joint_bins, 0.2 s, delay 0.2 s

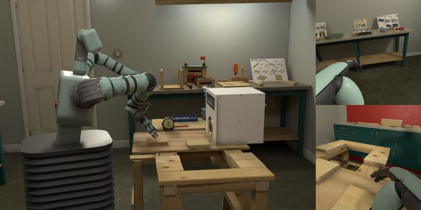R joints 111 5 -108 89 -141 132 -5, 440 -7 847, 62 -17 -77, -26 -96 0, 81, tips 13 -19 99, 18 98 100, 3 98 100. L joints -39 128 25 96 -130 132 -21, 332 581 980, -1 62 -79, 100 1 0, 81, tips 13 31 89, 17 -110 90, 3 -111 91. Torso joints 199. Base. Camera -45 -1596 1337, 29 94 -20, 95 -30 -3

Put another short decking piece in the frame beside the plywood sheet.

121 121 124 117 127 124 129 255 128 128 128 128 128 128 128 128 128 128 128 128 128 128 128 128 255 128 128 128 128 128 128 128 128 128 128 128 128 128
